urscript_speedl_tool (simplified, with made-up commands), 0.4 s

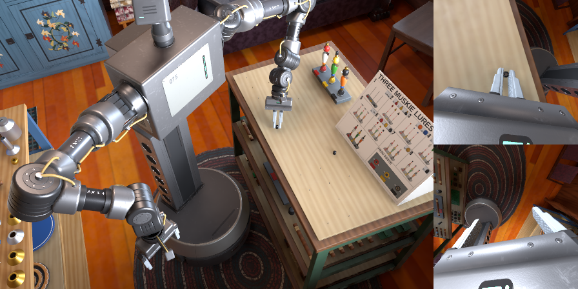R -266 1114 449, 0 100 0, -64 0 -77, 110. L 143 1315 1075, -9 85 -52, -98 0 17, 12. Base. Camera 1355, -7 80 60, 100 9 0

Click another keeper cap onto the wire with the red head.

right: speedl(in_tool([0.000, 0.000, 0.000, 0.00, 0.00, 0.00]), a=5)
right: rq_move(0)
left: speedl(in_tool([-0.043, -0.060, -0.164, 0.23, 0.01, -0.37]), a=5)
left: rq_move(255)
set_base([0.000, 0.000, 0.000])
